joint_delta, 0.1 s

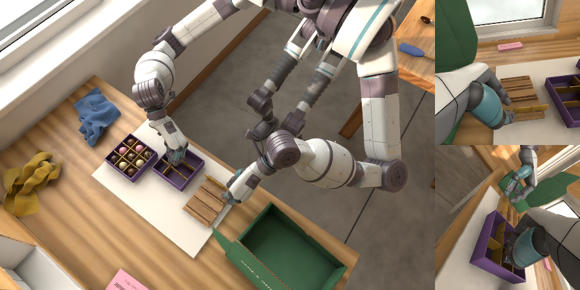R joints 76 35 -33 108 72 -70 -48, 763 -75 43, 38 13 -92, 7 98 17, 0, tips 21 50 153, 25 70 155, 9 56 78. L joints 69 41 -30 124 36 -85 70, 725 144 60, 10 -41 -91, -97 -25 1, 4, tips 21 -40 154, 24 -75 156, 9 -54 93. Torso joints 282. Base. Camera 1008 335 1038, -35 -29 -89, -65 76 0

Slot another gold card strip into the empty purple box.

Rt500498500i500501500m500500500 L492501498498494510500496t500495500i501507500m500500500 B500500500
